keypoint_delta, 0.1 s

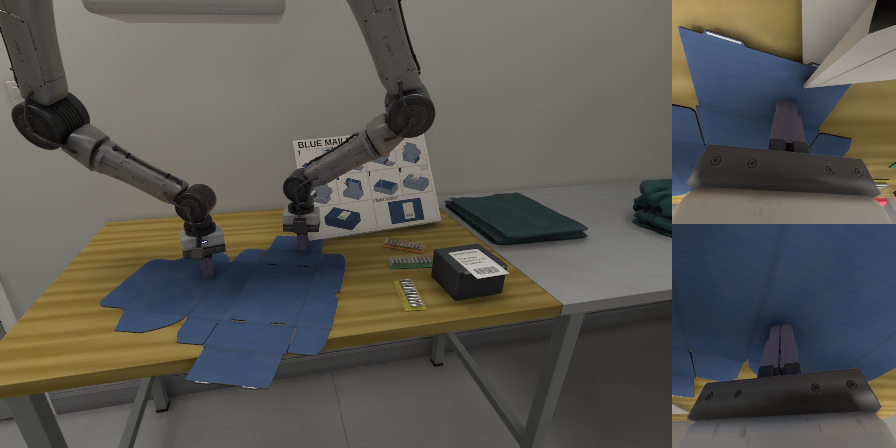R -319 466 797, 0 100 0, -91 0 -42, 0. L -95 464 928, 0 100 5, 100 0 -5, 0. Base. Camera 480, 0 40 92, 100 1 0

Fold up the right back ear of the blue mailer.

R500505495505500501496500497 L501507496501500494501500494 B500500500
